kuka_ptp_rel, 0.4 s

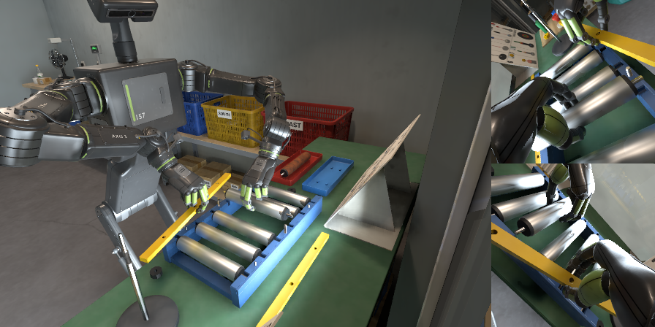R joints 93 40 -120 137 32 -70 99, 365 -97 113, -1 1 -100, 97 25 -1, 17, tips 14 30 125, 23 62 125, 5 61 125, -10 43 56, -22 41 51. L joints 78 31 -94 85 105 -50 -44, 484 31 100, 0 0 -100, -2 100 0, 34, tips 15 -22 124, 23 -71 125, 5 -71 125, -10 -43 56, -22 -41 51. Torso joints 456. Base. Camera 916 -529 562, -57 70 -43, 79 61 -6

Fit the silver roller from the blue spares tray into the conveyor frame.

R: GRIP(1.9)
L: PTP_REL {A1 -0.47, A2 -0.12, A3 -0.24, A4 -0.33, A5 -0.60, A6 0.12, A7 -0.73}
L: GRIP(18.9)
